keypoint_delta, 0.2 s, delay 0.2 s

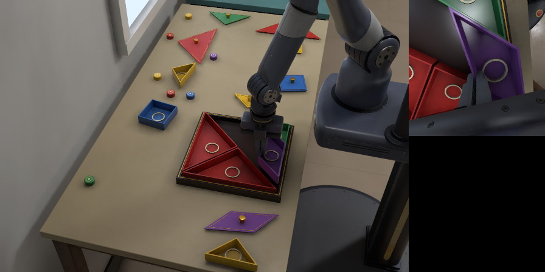R 145 994 996, 3 100 -1, 97 -3 -25, 3. Base. Camera 1075, -1 68 73, 100 2 0

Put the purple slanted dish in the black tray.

R499507501506501499498501501 B500500500
